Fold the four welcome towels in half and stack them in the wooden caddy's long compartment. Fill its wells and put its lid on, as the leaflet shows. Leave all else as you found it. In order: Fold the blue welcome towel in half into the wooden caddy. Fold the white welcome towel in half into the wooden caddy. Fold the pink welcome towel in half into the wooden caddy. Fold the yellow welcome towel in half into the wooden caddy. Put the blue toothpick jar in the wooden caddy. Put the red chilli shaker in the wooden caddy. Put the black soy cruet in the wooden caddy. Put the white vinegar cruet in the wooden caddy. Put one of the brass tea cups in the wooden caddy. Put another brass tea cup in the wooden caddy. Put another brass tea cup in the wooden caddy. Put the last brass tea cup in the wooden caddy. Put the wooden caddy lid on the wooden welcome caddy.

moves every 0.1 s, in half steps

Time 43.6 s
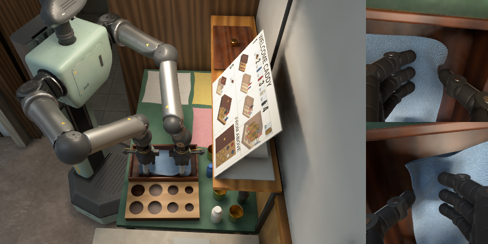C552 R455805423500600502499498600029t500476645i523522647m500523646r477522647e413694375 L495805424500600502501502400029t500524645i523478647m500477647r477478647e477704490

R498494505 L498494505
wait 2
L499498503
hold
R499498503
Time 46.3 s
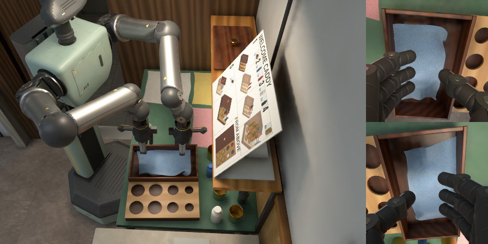C552 R455774429500600501499499600029t500476645i523522647m500523646r477522647e407676378 L495774429499600501501501400029t500524645i523478647m500477647r477478647e479684499

R503498525504500499500t500493500i500507500m500507500r500507500
R504500539506502500500t500490500i500510500m500510500r500510500
R506502549506504500500t500488500i500511500m500511500r500511500e521502516
R508502561508506499500t500488500i500512500m500512500r500512500e524504519 Le497496499
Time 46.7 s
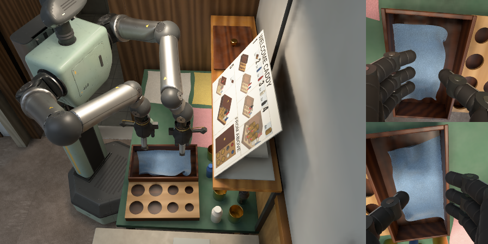C552 R456775438500600505501495600049t500466645i523533647m500533646r477533647e410677380 L495774429499600501501501400029t500524645i523478647m500477647r477478647e479684499

R508502567510506498500m500508500e527510515
R508502572512506498500e529516515
R509504569512506498500e530518517
R508506567513506500500e528518517
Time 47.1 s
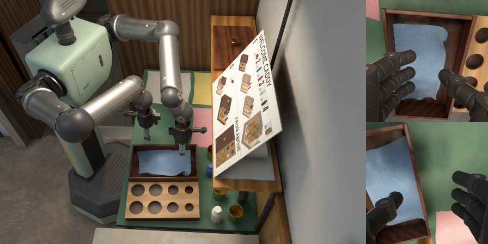C552 R458776453502599514506486599061t500460645i523539647m500539646r477539647e416679384 L495774429499600501501501400029t500524645i523478647m500477647r477478647e478683499

R508508567513506500500 L499498503
R509508569512506498500
R509508569512506498500
R509508569512506498500
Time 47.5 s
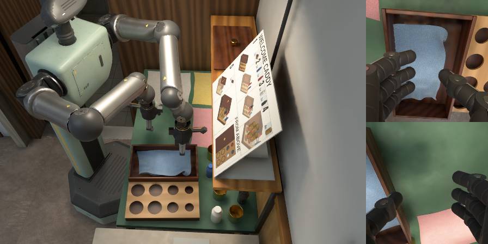C552 R460778468504597523511477597062t500459645i523540647m500539646r477540647e423684389 L495774429499600501501501400029t500524645i523478647m500477647r477478647e478683499

R510508567512506498500
R510508567513506500500e526518524
R508510567513506500500e528520528
R508512567512506498500
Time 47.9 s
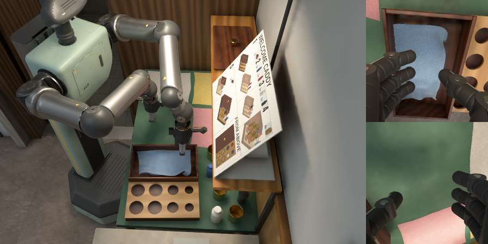C552 R462780483505595531515468594062t500459645i523540647m500539646r477540647e429688395 L495774429499600501501501400029t500524645i523478647m500477647r477478647e478683499

R510512567512508498500
R510510567510506498500
R510510567510504498500
R511512569512504498500
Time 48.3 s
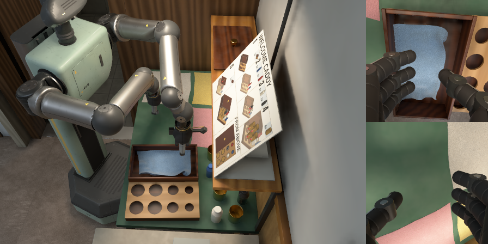C552 R465783498508592539519461590062t500459645i523540647m500539646r477540647e435694402 L495774429499600501501501400029t500524645i523478647m500477647r477478647e478683499

R513512570511504496500e523526534
R513514570511504496500e523524538
R512516572509504496500
R513516570509504496500
